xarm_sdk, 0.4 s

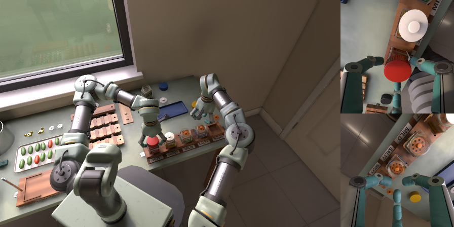R 608 -40 139, 0 -1 -100, 47 88 -1, 25, tips 0 -21 132, 17 10 132, -18 10 132. L 392 130 100, -1 0 -100, 15 -99 0, 66, tips 0 41 144, 35 -21 144, -35 -20 143. Base. Camera -30 -196 929, 57 31 -76, 49 -87 1
right.set_servo_cartesian([607.7, -39.7, 139.2, -179.6, 0.3, 152.2])
right.set_gripper_position(150)
right.move_thumb(0.0, -20.8, 132.1)
right.move_index(17.5, 10.0, 132.1)
right.move_middle(-17.8, 10.4, 132.3)
left.set_servo_cartesian([392.0, 130.5, 100.0, 179.9, 0.7, 8.4])
left.set_gripper_position(394)
left.move_thumb(0.0, 41.1, 144.1)
left.move_index(35.4, -20.6, 143.9)
left.move_middle(-35.2, -20.5, 143.4)
base.move(0.0, 0.0, 0.0)

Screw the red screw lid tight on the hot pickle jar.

right.set_servo_cartesian([607.7, -39.7, 139.1, -179.6, 0.3, 152.2])
right.move_thumb(0.0, -20.3, 132.1)
right.move_index(17.6, 10.1, 132.0)
right.move_middle(-17.6, 9.9, 132.2)
left.set_servo_cartesian([392.0, 130.3, 100.3, 180.2, 0.5, 67.6])
left.set_gripper_position(395)
left.move_thumb(0.0, 41.0, 144.8)
left.move_index(35.2, -20.1, 143.2)
left.move_middle(-35.4, -20.7, 143.4)
base.move(0.0, 0.1, 0.0)
